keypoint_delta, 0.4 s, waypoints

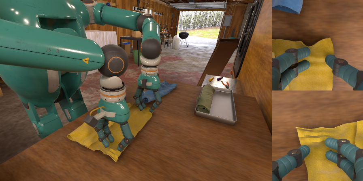R -52 309 317, -1 100 -1, -85 0 53, 24, tips 0 -21 145, 12 19 147, -12 20 147. L 54 308 517, 0 100 0, 84 0 -54, 24, tips 0 21 145, 12 -20 147, -12 -20 147. Base. Camera 1138, 1 41 91, 100 -3 0

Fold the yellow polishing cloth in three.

R500511500497500503504500498t500500501i500500500m500500500 L499511500501499500501499500t500500500i500500500m500500500 B500500500
